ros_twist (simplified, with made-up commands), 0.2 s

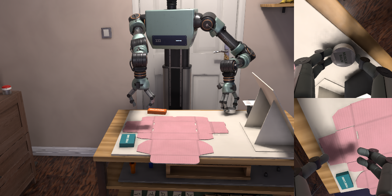R 647 -16 117, 0 0 -100, 0 100 0, 59, tips 0 -39 138, 12 38 138, -12 38 138. L 371 409 39, 11 11 -99, -77 64 -1, 48, tips 0 34 145, 12 -30 146, -12 -30 146. Base. Camera 1874 435 592, -90 -31 -32, -31 95 -3

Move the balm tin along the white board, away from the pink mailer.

right_twist: {linear: {x: 0.000, y: 0.000, z: 0.000}, angular: {x: 0.00, y: 0.00, z: 0.00}}
right_gripper: {position: 0.059}
right_thumb: {thumb_x: 0.000, thumb_y: 0.000, thumb_z: 0.000}
right_index: {index_x: 0.000, index_y: 0.000, index_z: 0.000}
right_middle: {middle_x: 0.000, middle_y: 0.000, middle_z: 0.000}
left_twist: {linear: {x: -0.002, y: 0.003, z: -0.019}, angular: {x: 0.00, y: 0.00, z: 0.00}}
left_gripper: {position: 0.033}
left_thumb: {thumb_x: 0.000, thumb_y: 0.000, thumb_z: 0.000}
left_index: {index_x: 0.000, index_y: 0.000, index_z: 0.000}
left_middle: {middle_x: 0.000, middle_y: 0.000, middle_z: 0.000}
cmd_vel: {linear: {x: 0.000, y: 0.000}, angular: {z: 0.00}}
